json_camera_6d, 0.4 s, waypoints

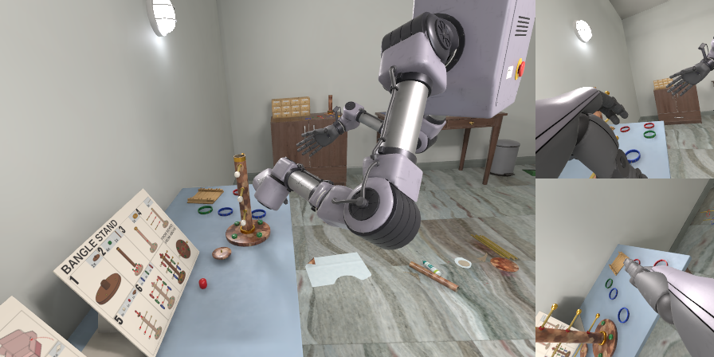R 190 -154 1300, -61 53 -58, -58 21 79, 28, tips 56 104 74, 30 140 101, 5 154 102, -20 144 98, -44 123 85. L 34 36 968, 29 42 86, 45 73 -52, 82, tips 15 2 125, 25 -95 126, 5 -95 125, -11 -40 66, -27 -38 60. Base. Camera 1380, -7 -93 -36
{"right": {"position": [0.190, -0.154, 1.300], "rotation": [-0.544, -0.820, -0.180, -0.575, 0.207, 0.791], "gripper": 0.028, "thumb": [0.056, 0.104, 0.074], "index": [0.030, 0.140, 0.101], "middle": [0.005, 0.154, 0.102], "ring": [-0.020, 0.144, 0.098], "little": [-0.044, 0.123, 0.085]}, "left": {"position": [0.034, 0.036, 0.968], "rotation": [0.843, -0.537, -0.024, 0.450, 0.729, -0.516], "gripper": 0.082, "thumb": [0.015, 0.002, 0.125], "index": [0.025, -0.095, 0.126], "middle": [0.005, -0.095, 0.125], "ring": [-0.011, -0.040, 0.066], "little": [-0.027, -0.038, 0.060]}, "base": [0.000, 0.000, 0.000]}

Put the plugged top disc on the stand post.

{"right": {"position": [0.190, -0.153, 1.299], "rotation": [-0.542, -0.820, -0.181, -0.576, 0.206, 0.791], "gripper": 0.028, "thumb": [0.056, 0.104, 0.074], "index": [0.030, 0.141, 0.099], "middle": [0.005, 0.153, 0.102], "ring": [-0.020, 0.144, 0.098], "little": [-0.044, 0.124, 0.084]}, "left": {"position": [-0.063, 0.145, 0.916], "rotation": [0.920, -0.376, 0.107, 0.326, 0.587, -0.741], "gripper": 0.082, "thumb": [0.015, 0.002, 0.125], "index": [0.025, -0.095, 0.126], "middle": [0.005, -0.096, 0.125], "ring": [-0.011, -0.040, 0.065], "little": [-0.027, -0.038, 0.059]}, "base": [0.000, 0.000, 0.000]}
